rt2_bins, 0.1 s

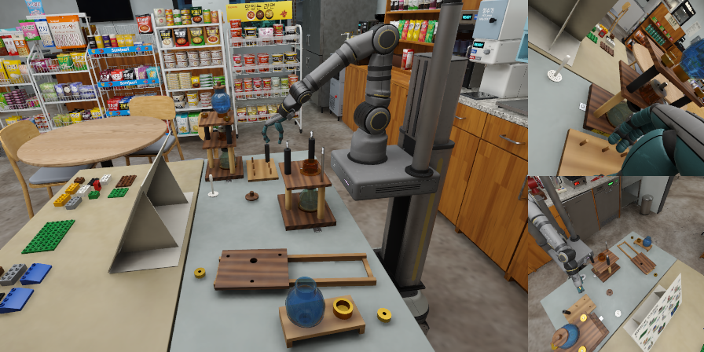R 417 -63 183, 0 -1 -100, 87 -50 0, 38, tips 13 14 105, 17 64 105, 3 64 105. Base. Camera 544 1064 615, -6 -89 -46, -99 10 -5

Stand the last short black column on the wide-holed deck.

0 129 110 123 128 128 114 136 128 128 128 128 128 128 128 128 128 128 128 128
